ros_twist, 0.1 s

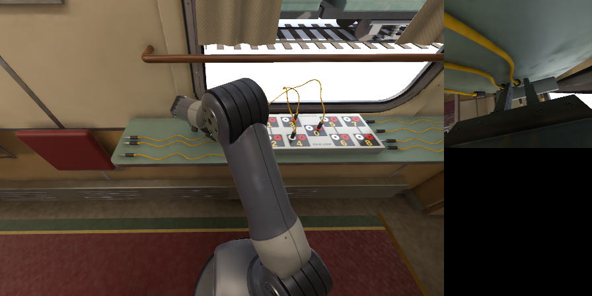R 513 104 15, -1 -82 -58, 100 0 -1, 26. Base. Head 0 50. Camera 18 154 521, 65 0 -76, 0 -100 0

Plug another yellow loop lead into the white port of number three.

twist: {linear: {x: 0.000, y: 0.000, z: 0.000}, angular: {x: -0.03, y: -0.01, z: -0.02}}
gripper: {position: 0.000}
cmd_vel: {linear: {x: 0.000, y: 0.000}, angular: {z: 0.00}}
head: {pan: 0.00, tilt: 0.00}
